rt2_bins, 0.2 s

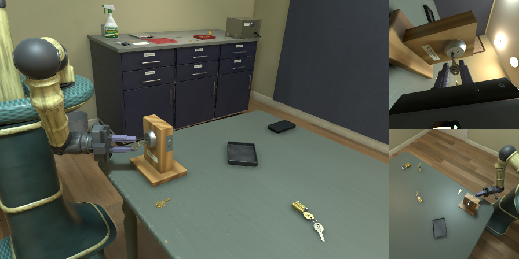R 183 -387 119, 82 -57 1, -1 0 100, 25. Camera -164 -1150 581, 55 71 -44, 80 -60 5

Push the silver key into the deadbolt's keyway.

0 133 130 128 127 127 121 216
